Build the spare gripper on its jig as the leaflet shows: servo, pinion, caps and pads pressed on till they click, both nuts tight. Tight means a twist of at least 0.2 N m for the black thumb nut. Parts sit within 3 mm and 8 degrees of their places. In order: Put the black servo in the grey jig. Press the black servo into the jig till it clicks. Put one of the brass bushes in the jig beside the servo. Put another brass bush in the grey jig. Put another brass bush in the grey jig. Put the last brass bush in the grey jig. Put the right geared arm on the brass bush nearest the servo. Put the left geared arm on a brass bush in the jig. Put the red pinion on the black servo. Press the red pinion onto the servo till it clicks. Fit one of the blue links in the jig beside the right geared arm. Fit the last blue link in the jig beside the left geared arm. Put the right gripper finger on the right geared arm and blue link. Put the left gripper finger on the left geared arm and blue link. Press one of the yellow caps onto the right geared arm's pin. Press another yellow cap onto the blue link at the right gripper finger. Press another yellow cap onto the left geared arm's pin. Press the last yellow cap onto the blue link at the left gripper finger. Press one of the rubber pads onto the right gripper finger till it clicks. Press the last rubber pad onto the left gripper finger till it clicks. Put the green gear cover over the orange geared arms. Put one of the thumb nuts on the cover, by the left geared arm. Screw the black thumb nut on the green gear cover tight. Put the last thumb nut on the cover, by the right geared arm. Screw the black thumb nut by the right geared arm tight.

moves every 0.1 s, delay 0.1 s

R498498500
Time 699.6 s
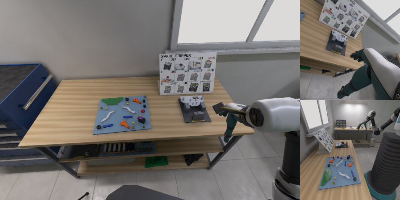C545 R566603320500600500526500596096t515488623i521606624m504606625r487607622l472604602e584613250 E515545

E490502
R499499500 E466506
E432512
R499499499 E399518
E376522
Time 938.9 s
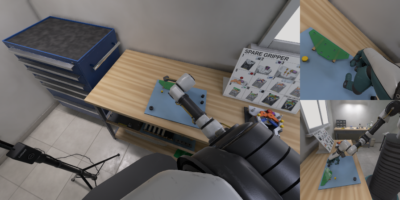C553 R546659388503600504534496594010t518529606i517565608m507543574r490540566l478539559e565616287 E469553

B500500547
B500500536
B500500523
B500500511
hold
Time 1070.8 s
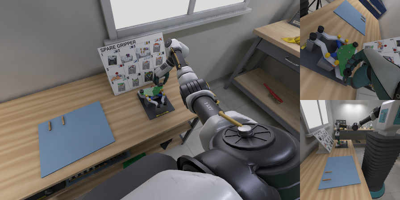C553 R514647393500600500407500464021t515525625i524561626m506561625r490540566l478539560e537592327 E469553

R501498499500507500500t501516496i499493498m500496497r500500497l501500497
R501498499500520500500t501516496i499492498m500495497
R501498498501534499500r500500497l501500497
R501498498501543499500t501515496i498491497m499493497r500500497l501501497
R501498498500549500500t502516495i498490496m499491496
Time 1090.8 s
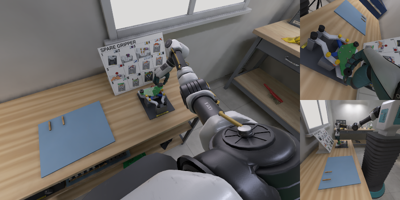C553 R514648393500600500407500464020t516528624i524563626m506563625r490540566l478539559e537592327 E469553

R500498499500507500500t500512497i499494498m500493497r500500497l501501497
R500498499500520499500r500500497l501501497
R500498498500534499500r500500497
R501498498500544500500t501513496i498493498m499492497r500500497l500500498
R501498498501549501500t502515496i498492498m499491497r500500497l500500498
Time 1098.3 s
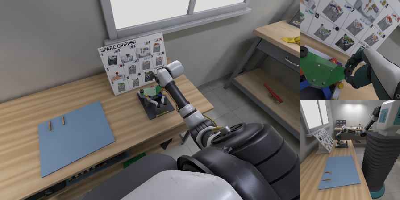C553 R514648393500600500475500597016t512531624i524561625m505563625r490543556l478542551e549617297 E469553

R500498499500508499500t511528489
R500497499500506499500
R500497499500506500500
R500497499501506500500
R500497499501506500500
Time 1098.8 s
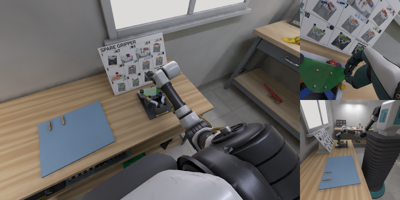C553 R514648393500600500488500599016t511531624i524560625m505563625r490543556l478542551e545619296 E469553

R500497499500505500500
R500497500500505500500t513528489
R500497499500506499500
R500497499500506499500
R500497499500506500500
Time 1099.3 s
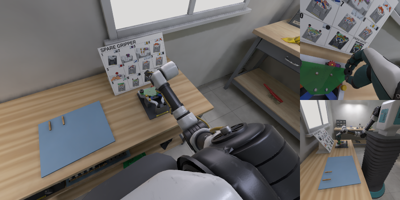C553 R514648393500600500496500600016t512531624i524560625m505563625r490543556l478542551e542619296 E469553

R501497499500506500500
R500498499500499500500t514528488
hold
hold
hold
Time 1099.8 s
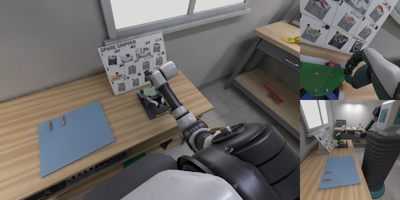C553 R514648393500600500497500600016t513531624i524561625m505563625r490543556l478542551e541619296 E469553

hold
R499498499500496500500t510520493i498490497m500490496
R500498499500492500500t503506499i499497499m500497499
R500498499500493500500t500499500i500501500m500501500
Rt500497500i500503500m500504500
R499496499t500495500i500506500m500505500r500500501
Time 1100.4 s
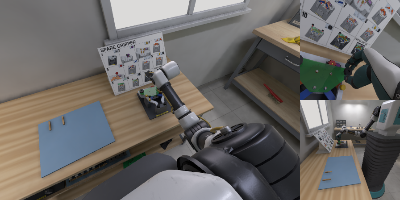C553 R514648394500600500489500599019t513529624i525562625m505564625r490543556l478542551e544619296 E469553

R499493498t502494500i500508500m500506500r500499502l500500503
R499484498t502496500i499506500m501503500r500498506l500499503
R501477499t501495500i499506500m501505500r500499504l501498506
R507478500t501489500i499512500m501512500r500497504l500499503
R514485499i500511500r500498504l500500503
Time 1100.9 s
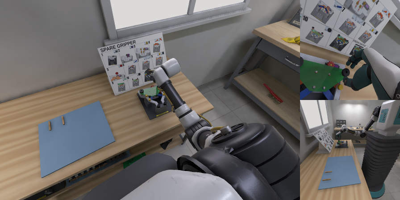C553 R514642394500600500489500599036t514521624i524572625m506572625r490541561l479540556e546617298 E469553

R523488498l500500502
R528486499
R531486499r500501501
R531486499r500501501l500499501
R531488498r500501501
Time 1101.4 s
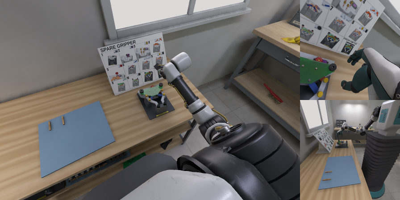C553 R525636394500600500489500599054t515512624i524582625m506582625r490539565l478540558e559612299 E469553

R531489499r500500501
R532491499l501500501
R532492499
R527494499
R520495499501500500500
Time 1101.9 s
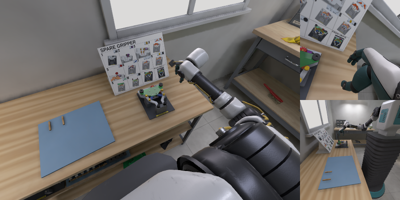C553 R542632393500600500489500599055t515512624i524582625m506582625r490540566l479539560e582597299 E469553

R511497500
hold
hold
R499498499
R499498499
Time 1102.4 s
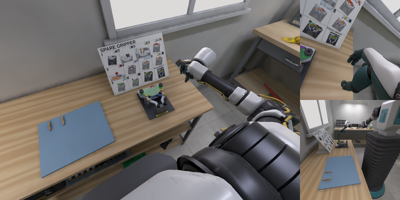C553 R547631393500600500489500599055t515512624i524582625m506582625r490540566l479539560e590588298 E469553

hold
hold
hold
R498499500
hold
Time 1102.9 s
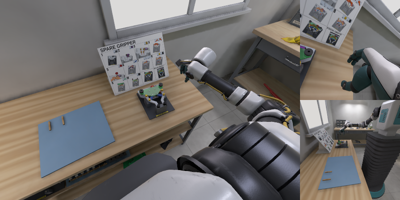C553 R547631393500600501489500599055t515512624i524582625m506582625r490540566l479539560e590588298 E469553

hold
hold
hold
hold
hold
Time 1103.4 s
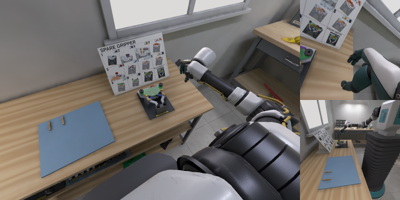C553 R547631393500600501489500599055t515512624i524582625m506582625r490540566l479539560e590588298 E469553

hold
hold
hold
hold
hold
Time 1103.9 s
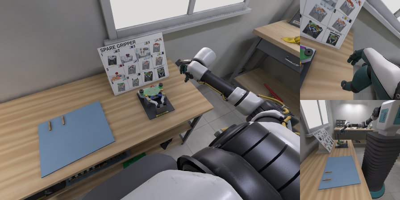C553 R547631393500600500489500599055t515512624i524582625m506582625r490540566l479539560e590588298 E469553

done
